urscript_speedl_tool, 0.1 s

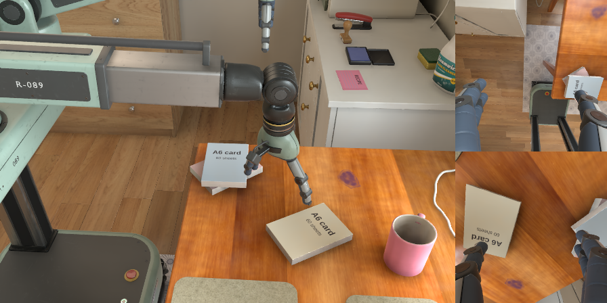R 95 638 710, 5 100 6, -73 -1 68, 126, tips 0 -75 145, 12 74 146, -12 74 147. L 88 464 1080, 0 100 0, -8 0 -100, 126, tips 0 75 145, 12 -74 147, -12 -74 147. Camera 1479, -1 62 79, 100 2 0

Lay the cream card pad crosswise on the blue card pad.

speedl(in_tool([-0.017, -0.178, 0.036, 0.00, 0.13, 0.75]), a=5) # right
rq_move(0) # right
set_thumb([0.000, 0.000, 0.000]) # right
set_index([0.000, 0.000, 0.000]) # right
set_middle([0.000, 0.000, 0.000]) # right
speedl(in_tool([0.000, 0.000, 0.000, 0.00, 0.00, 0.00]), a=5) # left
rq_move(0) # left
set_thumb([0.000, 0.000, 0.000]) # left
set_index([0.000, 0.000, 0.000]) # left
set_middle([0.000, 0.000, 0.000]) # left
